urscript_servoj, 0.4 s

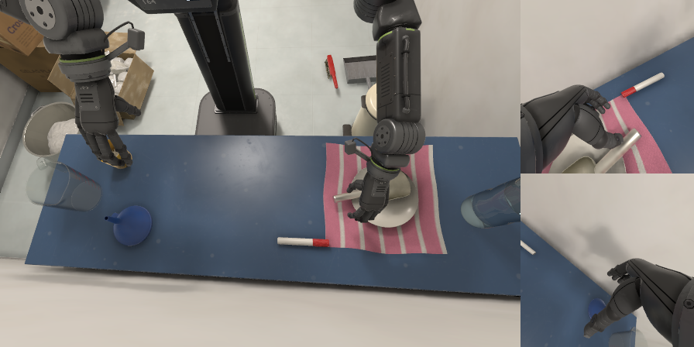R joints 128 13 -112 93 -90 68 -100, 544 20 337, 0 0 -100, 100 0 0, 81, tips 13 -10 103, 18 89 104, 3 90 105, -11 90 102, -24 88 86. L joints 83 65 -103 64 114 -39 -3, 593 460 90, -5 -27 -96, -100 -7 7, 47, tips 13 -11 104, 18 -71 105, 3 -70 105, -10 -70 102, -23 -68 92. Torso joints 719. Camera 751 306 750, -32 -11 -94, -5 99 -9
servoj([2.2322, 0.2334, -1.9590, 1.6312, -1.5794, 1.1867, -1.7445]) # right
rq_move(0) # right
set_thumb([0.013, -0.010, 0.103]) # right
set_index([0.018, 0.089, 0.104]) # right
set_middle([0.003, 0.090, 0.105]) # right
set_ring([-0.011, 0.090, 0.102]) # right
set_little([-0.024, 0.088, 0.086]) # right
servoj([1.4530, 1.1301, -1.7948, 1.1147, 1.9875, -0.6721, -0.0465]) # left
rq_move(107) # left
set_thumb([0.013, -0.011, 0.104]) # left
set_index([0.018, -0.071, 0.105]) # left
set_middle([0.003, -0.070, 0.105]) # left
set_ring([-0.010, -0.070, 0.102]) # left
set_little([-0.023, -0.068, 0.092]) # left
set_torso([0.719])

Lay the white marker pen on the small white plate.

servoj([2.2331, 0.2329, -1.9583, 1.6315, -1.5788, 1.1872, -1.7439]) # right
servoj([1.5662, 0.8260, -1.9806, 1.1125, 1.6851, -0.5606, 0.2301]) # left
rq_move(148) # left
set_thumb([0.013, -0.017, 0.104]) # left
set_index([0.018, -0.063, 0.106]) # left
set_middle([0.003, -0.063, 0.105]) # left
set_ring([-0.010, -0.062, 0.102]) # left
set_little([-0.023, -0.064, 0.092]) # left
